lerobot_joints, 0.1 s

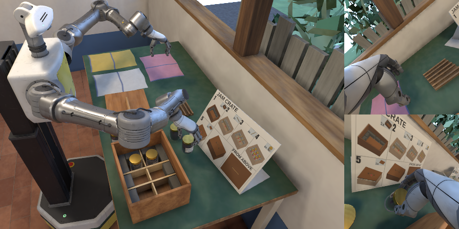R joints 85 59 -91 100 -125 73 -82, 654 -235 126, 0 -1 -100, 88 -48 0, 50, tips 13 19 134, 25 84 135, 6 87 135, -12 80 131. L joints 66 79 -56 132 60 -80 76, 598 289 293, 0 0 -100, -100 -10 0, 69, tips 12 -8 134, 25 -94 136, 6 -94 135, -11 -94 131. Torso joints 684. Base. Camera 405 -1022 1046, 15 72 -68, 98 -19 2
{"right_j1.pos": 84.7, "right_j2.pos": 58.5, "right_j3.pos": -90.6, "right_j4.pos": 100.2, "right_j5.pos": -124.5, "right_j6.pos": 73.5, "right_j7.pos": -82.1, "right_grip.pos": 48, "right_thumb_x.pos": 13.4, "right_thumb_y.pos": 19.1, "right_thumb_z.pos": 133.9, "right_index_x.pos": 25.0, "right_index_y.pos": 83.6, "right_index_z.pos": 135.2, "right_middle_x.pos": 6.2, "right_middle_y.pos": 86.8, "right_middle_z.pos": 135.4, "right_ring_x.pos": -11.7, "right_ring_y.pos": 79.5, "right_ring_z.pos": 131.1, "left_j1.pos": 65.6, "left_j2.pos": 79.4, "left_j3.pos": -56.2, "left_j4.pos": 132.3, "left_j5.pos": 60.3, "left_j6.pos": -80.4, "left_j7.pos": 76.2, "left_grip.pos": 67, "left_thumb_x.pos": 11.6, "left_thumb_y.pos": -8.1, "left_thumb_z.pos": 134.0, "left_index_x.pos": 24.5, "left_index_y.pos": -93.8, "left_index_z.pos": 135.6, "left_middle_x.pos": 6.3, "left_middle_y.pos": -93.8, "left_middle_z.pos": 135.5, "left_ring_x.pos": -11.4, "left_ring_y.pos": -94.4, "left_ring_z.pos": 131.2, "t1.pos": 683.9, "forward.pos": 0.0, "left.pos": 0.0, "turn_left.pos": 0.0}

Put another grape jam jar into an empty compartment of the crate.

{"right_j1.pos": 87.9, "right_j2.pos": 60.6, "right_j3.pos": -89.2, "right_j4.pos": 101.1, "right_j5.pos": -120.8, "right_j6.pos": 75.6, "right_j7.pos": -84.9, "right_grip.pos": 34, "right_thumb_x.pos": 14.4, "right_thumb_y.pos": 47.1, "right_thumb_z.pos": 126.9, "right_index_x.pos": 23.3, "right_index_y.pos": 67.2, "right_index_z.pos": 132.2, "right_middle_x.pos": 6.2, "right_middle_y.pos": 75.4, "right_middle_z.pos": 133.3, "right_ring_x.pos": -11.5, "right_ring_y.pos": 76.7, "right_ring_z.pos": 130.5, "left_j1.pos": 65.6, "left_j2.pos": 79.4, "left_j3.pos": -56.2, "left_j4.pos": 132.3, "left_j5.pos": 60.3, "left_j6.pos": -80.4, "left_j7.pos": 76.2, "left_grip.pos": 67, "left_thumb_x.pos": 11.6, "left_thumb_y.pos": -7.3, "left_thumb_z.pos": 133.9, "left_index_x.pos": 24.3, "left_index_y.pos": -93.8, "left_index_z.pos": 135.6, "left_middle_x.pos": 6.3, "left_middle_y.pos": -93.6, "left_middle_z.pos": 135.4, "left_ring_x.pos": -11.4, "left_ring_y.pos": -94.5, "left_ring_z.pos": 131.2, "t1.pos": 684.0, "forward.pos": 0.1, "left.pos": 0.0, "turn_left.pos": 0.0}
